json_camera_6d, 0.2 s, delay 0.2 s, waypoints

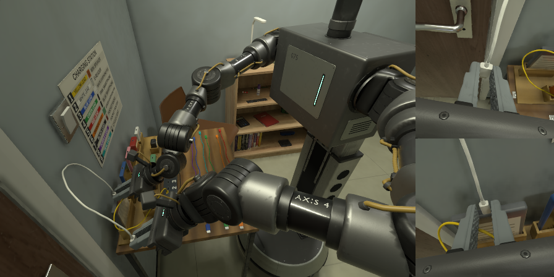R -280 173 658, -84 48 23, -15 -63 77, 18. L -155 222 464, -77 55 34, -2 -54 84, 15. Base. Camera 728, -4 -77 -63
{"right": {"position": [-0.280, 0.173, 0.658], "rotation": [-0.518, -0.612, -0.598, -0.146, -0.625, 0.767], "gripper": 0.018}, "left": {"position": [-0.155, 0.222, 0.464], "rotation": [-0.642, -0.639, -0.424, -0.016, -0.541, 0.841], "gripper": 0.015}, "base": [0.000, 0.000, 0.000]}

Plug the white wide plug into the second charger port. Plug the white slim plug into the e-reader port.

{"right": {"position": [-0.262, 0.156, 0.654], "rotation": [-0.519, -0.611, -0.597, -0.148, -0.624, 0.767], "gripper": 0.018}, "left": {"position": [-0.154, 0.223, 0.464], "rotation": [-0.646, -0.637, -0.420, -0.010, -0.543, 0.840], "gripper": 0.000}, "base": [0.000, 0.000, 0.001]}
